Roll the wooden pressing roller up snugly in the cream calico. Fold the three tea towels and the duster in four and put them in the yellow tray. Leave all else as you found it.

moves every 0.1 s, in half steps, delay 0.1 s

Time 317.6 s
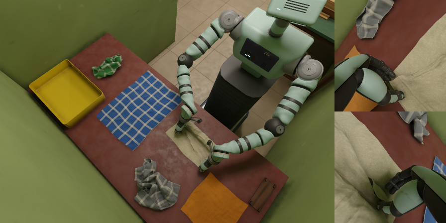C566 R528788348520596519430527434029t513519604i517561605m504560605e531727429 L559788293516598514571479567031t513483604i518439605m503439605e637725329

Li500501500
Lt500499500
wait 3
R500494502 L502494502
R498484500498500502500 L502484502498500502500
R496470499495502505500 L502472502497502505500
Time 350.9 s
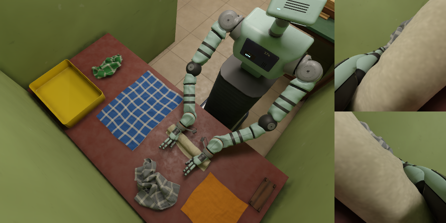C566 R509796328466589468435454440024t543588562i523621581m503629586e544736423 L541796293466589469565546561023t540411562i523379582m503371585e638741341

Rt498500500 Lt502500501
Lt504501501
R500494502t499500500 L502494502t506502500
R501488504 L502486502t503501500
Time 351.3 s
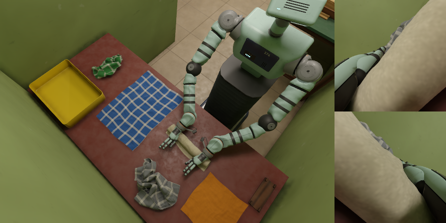C566 R509796328466589468435454440024t541588562i523621581m503629586e544736423 L541796293466589469565546561024t543412563i523379582m503371585e638741341

R503480504t501500500 L503478504t502501500
R505470503t504500500 L505472505
R510472510 L510472510t501500500
R522482523t504499500 L522482521
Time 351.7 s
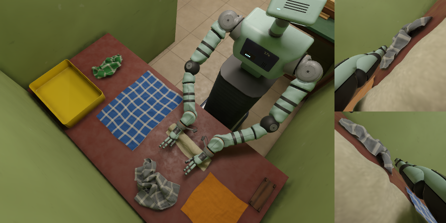C566 R509791328466589468435454440024t543588563i523621581m503629586e542736425 L542791293466589469565546561025t546413563i523379582m503371585e640741339

R530490531t503499500 L531492529
R534494533e489512530 L536494530
R534496531 L534496533
R532498531 L532498533e536514500
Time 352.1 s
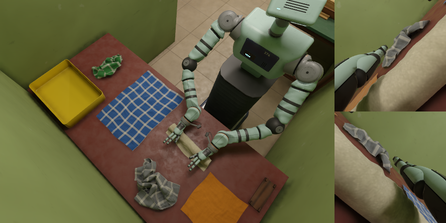C566 R516790334466588468435453440025t547587563i523621581m503629586e538739433 L548790299466589469565546561025t547413563i523379582m503371585e649745338

R534498531 L534498531
R534496531502498502500 L534498531
R527504526 L526504524
R515518516500500500500 L515518516
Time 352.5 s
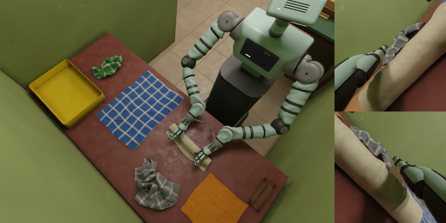C566 R523790341466589469436453439025t547587563i523621581m503629586e538743440 L555790306466589469565546561025t547413563i523379582m503371585e658749339

R507524505 L507524507
R502520502 L502520502
R500512502 L500512502
hold
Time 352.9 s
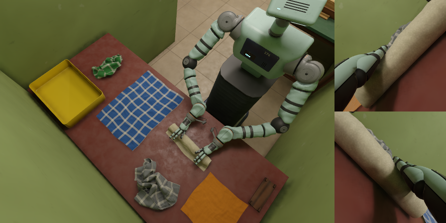C566 R524795342466588468435453439025t547587562i523621581m503629586e540745441 L557795307466589469565546561025t547413562i523379582m503371585e660751341

Lt501500500
hold
L500500500t501501501
Lt498500501
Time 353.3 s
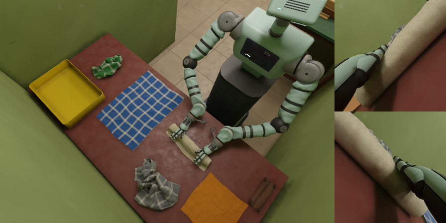C566 R524795342466588468435453440025t547588562i523621581m503629586e540745441 L557795307466589469565546561025t548413562i523379582m503371585e659751342

Rt501499501
Lt500501501
R500502502
Rt500499502
hold
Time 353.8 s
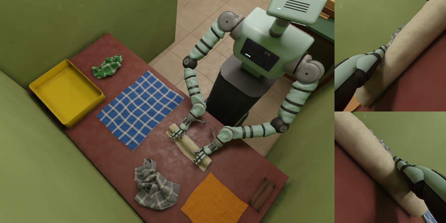C566 R524795342466588468435453440025t547588562i523621581m503629586e540745441 L557795307466589469565546561024t546412562i523379582m503371585e660751342

R498502500 L500502500
Rt501498502
Lt502501502
R498504502t501498502
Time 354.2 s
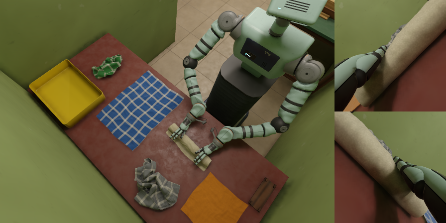C566 R524795342466588468435453440025t546588562i523621581m503629586e540745441 L557795307466589469565546561024t546412562i523379582m503371585e659751342

hold
hold
R500504500
Rt502498503 Lt500501502
hold
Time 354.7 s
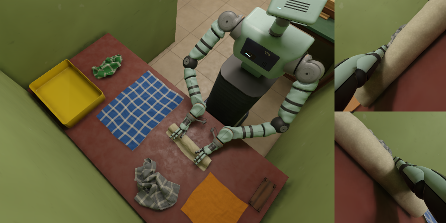C566 R524795342466588468435453440025t546588562i523621581m503629586e540745441 L557795307465588469565547561025t547413562i523379582m503371585e659751342

hold
R498504500 Lt501501502
R493502497 L495502497
R489504494t501498503 L490502492t500501502
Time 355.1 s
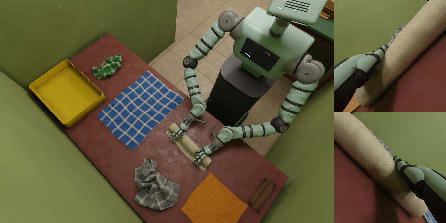C566 R524795342466588468435453440025t547587562i523621581m503629586e540745440 L556795307465588469565547561025t548413562i523379582m503371585e659751342

R486504490 L488502488t499501502
R486504488t501498503 L488502488t501502502
R486504488t501497503 L488502488
R486504488t500498503 L488502488498500498500t501502502
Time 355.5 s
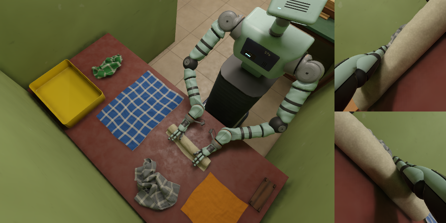C566 R522795339466588468435453440025t548587562i523621581m503629586e540744438 L554795305465589469564546561025t546413563i523379582m503371585e656750341

R486504488 L486502488
R486504488 L486502488
R486504488 L486502488
R486502488 L486502488t501501501
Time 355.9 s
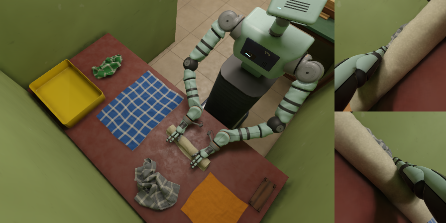C566 R519795337466588468435453440026t547587564i523621581m503629586e540743436 L551795302465588469564547561025t546413563i523379582m503371585e653749341

R486502490t502499501 L488502488t503501501
R486504490 L488502488t503501500
R486502488t501500500 L488502488
R484502489 L488502488
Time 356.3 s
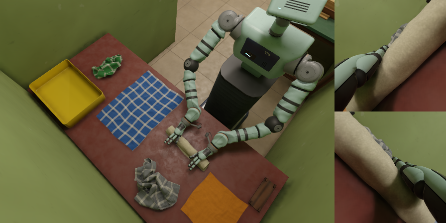C566 R516795334466589468435454440026t548586564i523621581m503629586e541741433 L548795299466588469565547560026t548414563i523379582m503371585e649747341

R484504489t499500500 L485502486
R486504490t499501500 L488502488t500499500
R488502492 L490502492
R493502495t500500499 L493502493
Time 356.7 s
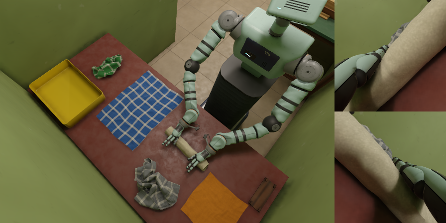C566 R513795331466589468435454440026t548586563i523621581m503629586e542739429 L545795297466589469565546560026t549414563i523379582m503371585e644744341

R496502499t500500499 Lt499500500
Rt500500499 Lt499500500
hold
hold
Lt501500500
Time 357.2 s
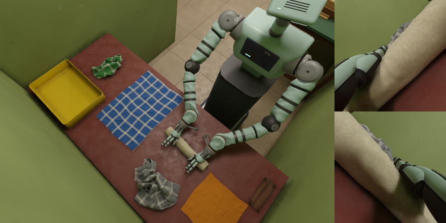C566 R512795331467589468435454440025t546587562i523621581m503629586e542739428 L545795296466589469565546560025t546413563i523379582m503371585e643744341

R500498502 L500498500
R500488502 L500486500
R500472500 L502472500
R502450502 L502456502
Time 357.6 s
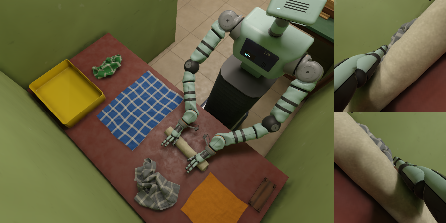C566 R512793331466589469435454439025t546587562i523621581m503629586e541739429 L544793296466589468565546560025t547413563i523379582m503371585e644744340

R503436508 L503448506
R500430512502500500500e469480518 L501450508500502500500
R498428521504500497500e465476520 L497458509
R495430529505500495500e464478529 L494464511502500498500
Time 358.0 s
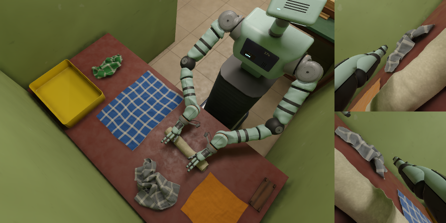C566 R512778333467589470435455439025t547587562i523621581m503629586e534735435 L544782297466589469565546560025t547413563i523379582m503371585e647742336

R494434538507498493500e465478534 L494466513
R494438546507498493500e466478538 L493468516502500498500
R493442550509498492500 L493472517502500498500
R492448556510498490500 L491476520502500498500
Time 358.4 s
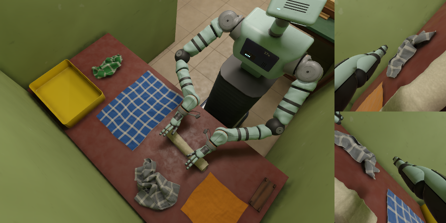C566 R510766341471592474434461436025t547587562i523621581m503629586e528731441 L542776299468590470566544561025t547413563i523379582m503371585e647741336

R492452558510498488500 L492480522504500497500
R490458561510500488500 L490482522504500497500
R489462565512500490500 L490484522501500496500e484490501
R489466567512498490500 L490486524501500496500
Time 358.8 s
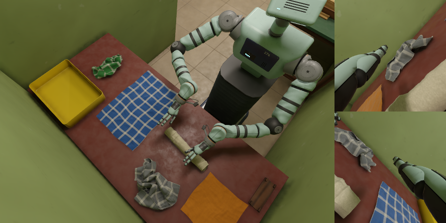C566 R508756355479596480432472433025t547587562i523621581m503629586e521727452 L540773304470591472567541562025t547413563i523379582m503371585e644740336

R490470569512498488500e474462551 L490488524504500497500
R488472569512498488500 L490490524504500497500
R488474569512498488500 L490490524504500497500
R488478571514500485500 L490492524504500497500
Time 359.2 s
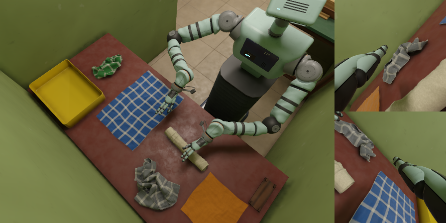C566 R506750370487599489431483429025t547587562i523621581m503629586e515719464 L537771309472592474568538562025t547413563i523379582m503371585e641740337

R490482569514500485500 L490494522503500495500
R491484563512498488500 L491494520
R491488552508498490500 L493496517502500498500
R494492538507500495500 L496498513
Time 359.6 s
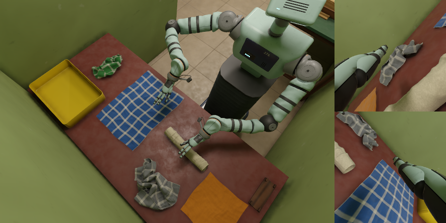C566 R503747385497600497431496427025t547587562i523621581m503629586e513711476 L535770314475594475569535563025t547413563i523379582m503371585e638739340

R498494523506500497500 L499498508502500500500
hold
hold
hold
hold
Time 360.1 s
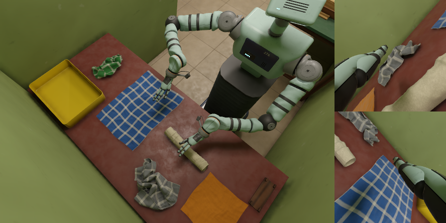C566 R503746389499600500432500427025t547587562i523621581m503629586e513708480 L534771315475594477569534564025t547413563i523379582m503371585e636740341

hold
R504496499 L504496499
hold
L504496499
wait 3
Lt507505503i499503504m500501502
Lt518525516i498512512m500509509
Lt513550531i496521517m500523516
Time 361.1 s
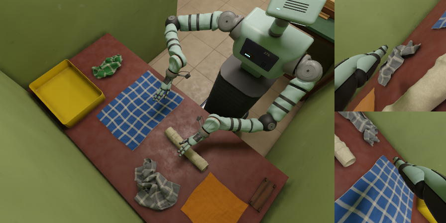C566 R503746389499600500432500427025t547587562i523621581m503629586e513708480 L534770315475594477569534564026t551415564i522381584m503372586e637740340

Lt487571538i496526518m500529516
Lt455575528i497521512m500527511
Lt453554512i499512506m500517505
Lt471530500m500510502
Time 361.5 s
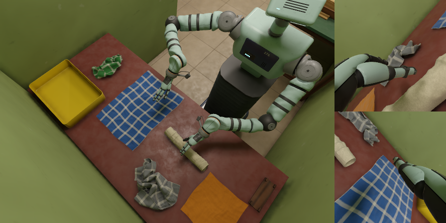C566 R503746389499600500432500427025t547587562i523621581m503629586e513708480 L534770315475594477569534564072t536491606i518408603m503404604e637740340

Lt490513497
Lt494505498
Rt507495503i499496504m500499502
Rt519475516i498488513m500490509
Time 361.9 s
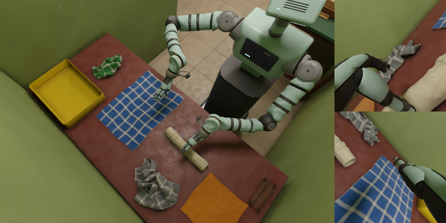C566 R503746389499600500431500427025t547587562i523621581m503629586e513708480 L534770315475594477569534564081t517510603i518411604m503410605e637740340

Rt514450531i496478518m500477516
Rt487429538i496478516m500470516 Lt499500500
Rt454425528i497480511m500474510
Rt455451514i499488506m500484505
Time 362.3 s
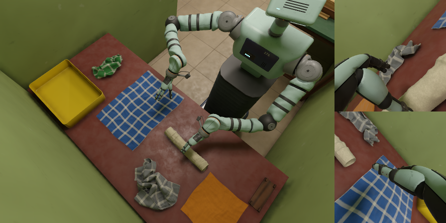C566 R503746389499600500432500427057t556531598i519599600m503603603e513708480 L534770315475594477569534564081t513511603i518411604m503410605e637740340

Rt472470500m500491501
hold
Rt492493498
Rm500499500
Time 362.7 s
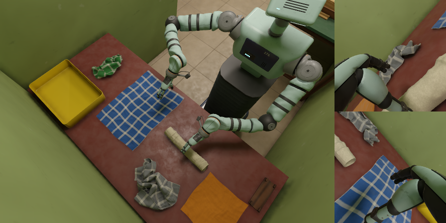C566 R503746389499600500432500427081t519492604i518590604m503590605e513708480 L534770315475594477569534564081t513510603i518411604m503410605e636740340

hold
hold
L500504502503500495500t500495502i500503501m500503500
L497512507508500490500i500505502m500505500
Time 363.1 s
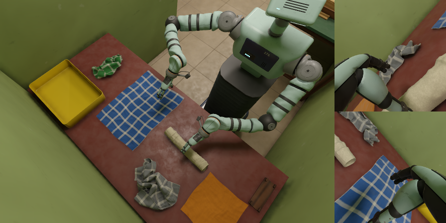C566 R503746389499600500432500427081t513489603i518590604m503590605e513708480 L534771315476594477569534564081t513510603i518411604m503410605e636739341

L493522509512500488500i500504501
L493530509514498485500t500495501m500499500
L497536507510498490500t500485502i500507501m500502500
L500538502507500495500t500499500i500499499m500500499
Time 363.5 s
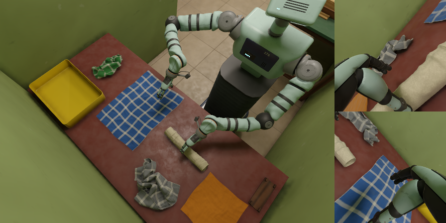C566 R503746389499600500431500427081t513489603i518590604m503590605e513708480 L533777317485598485572521567075t513504605i518418606m503414606e631737343

L502538500t500490501i500502500m500505500
L500536498502500498500t500507498i500492498m500501500
L502528498t500499500i500495499m500503501
L502516500t500508499i500494498m500499500
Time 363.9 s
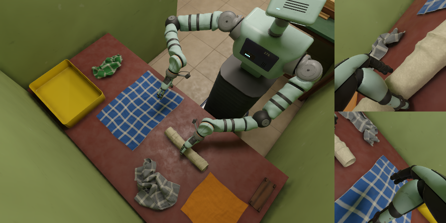C566 R503746389499600500431500427081t513489603i518590604m503590605e513708480 L532785317487598488572517567065t513497606i517422607m503417605e629737345

L502506500t500505499
hold
hold
hold
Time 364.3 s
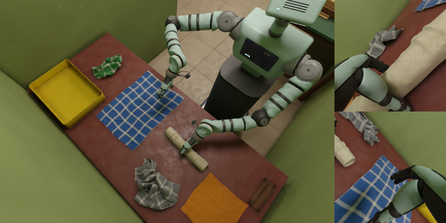C566 R503746389499600500431500427081t513489603i518590604m503590605e513708480 L532788317488598488572517567074t513504605i517420607m503416605e628737346

Lt500497500i500495499m500503500
Lt500492500i500501498m500508500
Lt500488500i500505499m500512500
Lt500488500i500507499m500512500
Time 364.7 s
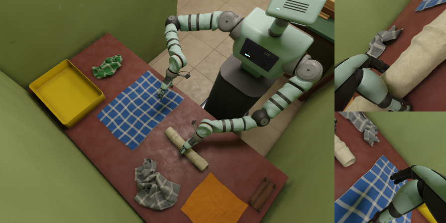C566 R503746389499600500431500427081t513489603i518590604m503590605e513708480 L532788317488598488572517567066t513500605i517420606m503421605e628737346

Lt500488500i500509499m500512500
Lt500489500i500510500m500512500
Lt500489500i500511500m500512500
Lt500493500i500512500m500511500
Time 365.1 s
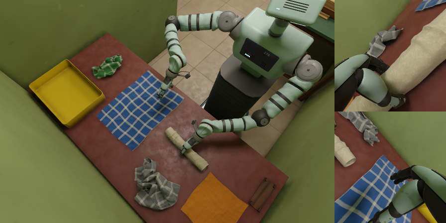C566 R503746389499600500432500427081t513489603i518590604m503590605e513708480 L532788317488598488572517567043t513488605i517433606m503433606e628737346

Lt500501500m500502499
Lt501485497i500509498m500507497
Lt502470493i500517496m500511496
Lt503459486i500523492m500514495
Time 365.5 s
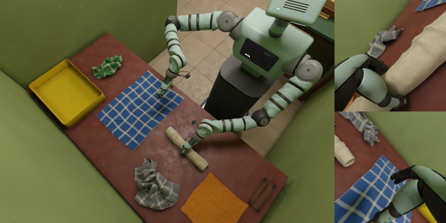C566 R503746389499600500431500427081t513489603i518590604m503590605e513708480 L532788317488598488572517567042t513490605i517436605m503436606e628737346

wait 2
Lt503460486i499525493m500516495
Lm500517495
Lt504459485i499526492
Li500527492m501518495
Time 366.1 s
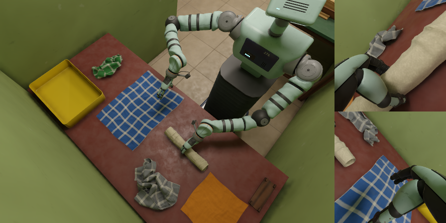C566 R503746389499600500431500427081t513489603i518590604m503590605e513708480 L532788317488598488572517567041t513489605i517435605m503435606e628737346

hold
hold
hold
Lt503459485
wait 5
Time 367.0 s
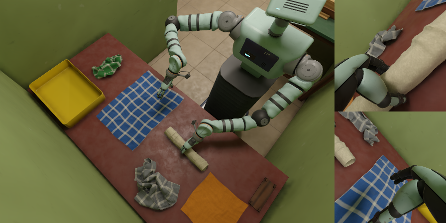C566 R503746389499600500431500427081t513489603i518590604m503590605e513708480 L532788317488598488572517567041t513488605i518435605m504435606e628737346

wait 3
L502492502e497490494
L502488502
L502484500
L502480502
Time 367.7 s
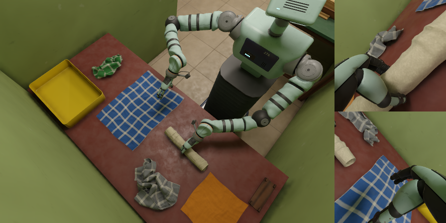C566 R503746389499600500432500427081t513489603i518590604m503590605e513708480 L532787317488598488572517567041t513489605i518435605m504435606e628737345

L502476502
L504476501
L504480499
L504484499
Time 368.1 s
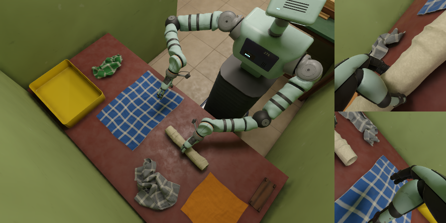C566 R503746389499600500432500427081t513489603i518590604m503590605e513708480 L532783317488598488572517567041t513489605i518435605m504435606e629736344

hold
hold
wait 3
L508486499
L515478495500496500500
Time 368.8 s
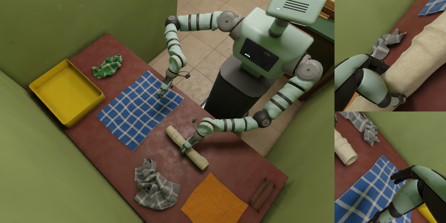C566 R503746389499600500432500427081t513489603i518590604m503590605e513708480 L532782317488598488572517567041t513489605i518435605m504435606e629736344

L525468492500494502500
L533458490500492502500m500519494
L542460485502486500500
L549464481502482500500
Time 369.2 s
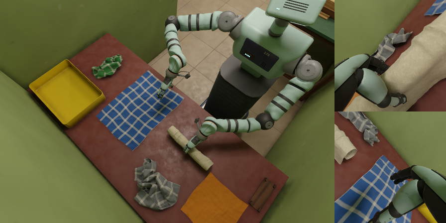C566 R503746389499600500432500427081t513489603i518590604m503590605e513708480 L538775315488598487568518571041t513489605i518435605m504435606e635739341

L557476478500480500500
L559484476500480500500
L557488476500478500500e530514495
L555490478502476500500e526512497
